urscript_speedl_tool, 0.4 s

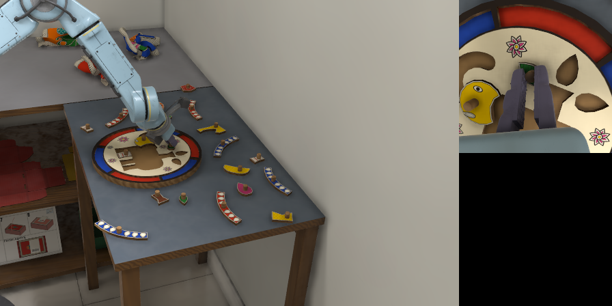R -112 788 1309, 34 82 47, 80 1 -60, 10. Base. Camera 831, 3 53 85, 100 -6 0

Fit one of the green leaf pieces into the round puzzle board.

speedl(in_tool([-0.003, -0.001, 0.005, 0.00, 0.00, 0.00]), a=5)
rq_move(255)
set_base([0.000, 0.000, 0.000])
